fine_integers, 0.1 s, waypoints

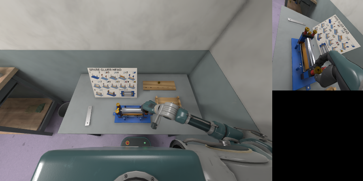R 311 -79 160, -1 1 -100, 64 77 0, 14, tips 8 33 123, 25 59 124, 7 66 125, -10 43 56, -22 41 51. Base. Head 0 60. Camera 118 -5 796, 51 0 -86, 0 -100 0
31112,-7858,15980,-10652,-29452,-57,1446,779,3305,12252,2472,5918,12382,721,6586,12465,-995,4304,5596,-2163,4130,5112,0,0,0,-13,10403

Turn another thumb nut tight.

31361,-7693,16183,-14142,-27996,-49,125,2679,6305,10852,2152,4922,12014,566,4811,11657,-1007,4333,5575,-2092,4046,5186,9,13,1,-154,10362
